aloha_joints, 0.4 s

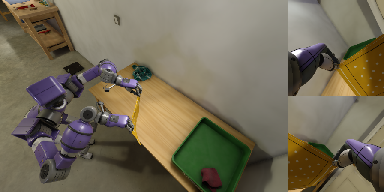R joints 144 38 -68 100 50 -85 56, 644 -122 1132, 50 0 -87, 87 0 50, 0, tips 15 41 125, 21 51 126, 4 48 125, -13 47 122. L joints 147 36 -73 99 52 -84 59, 645 104 1131, 50 0 -87, -87 0 -50, 0, tips 14 -42 125, 21 -53 126, 4 -51 125, -12 -47 121. Torso joints 248. Base. Camera 733 -404 1778, -6 61 -79, 99 14 3
[2.571, 0.626, -1.270, 1.727, 0.908, -1.458, 1.035, 0.00, 0.014, -0.042, 0.125, 0.021, -0.053, 0.126, 0.004, -0.051, 0.125, -0.012, -0.047, 0.121, 2.507, 0.655, -1.179, 1.744, 0.878, -1.490, 0.979, 0.00, 0.015, 0.041, 0.125, 0.021, 0.051, 0.126, 0.004, 0.048, 0.125, -0.013, 0.047, 0.122, 0.248, 0.000, 0.000, 0.000]

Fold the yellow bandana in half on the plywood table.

[2.571, 0.628, -1.270, 1.730, 0.907, -1.459, 1.037, 0.00, 0.016, -0.051, 0.122, 0.021, -0.046, 0.124, 0.004, -0.050, 0.124, -0.012, -0.048, 0.122, 2.509, 0.655, -1.179, 1.746, 0.878, -1.493, 0.980, 0.00, 0.016, 0.050, 0.122, 0.020, 0.044, 0.123, 0.004, 0.047, 0.125, -0.013, 0.047, 0.122, 0.248, 0.017, 0.016, -0.098]
